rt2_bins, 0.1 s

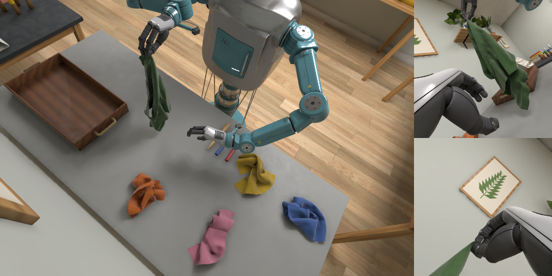R 563 -93 1270, 76 7 -64, 64 6 77, 0, tips 16 42 123, 21 56 124, 5 57 123. L 543 116 944, 26 -67 -69, -43 56 -71, 45, tips 15 -18 125, 21 -77 125, 4 -79 125. Base. Camera 949 357 1792, -44 -20 -87, -60 79 12

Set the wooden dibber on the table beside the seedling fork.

0 128 128 128 128 128 135 254 128 128 128 128 128 128 128 128 128 128 127 129 123 137 132 141 128 128 128 128 128 128 128 128 128 128 128 128
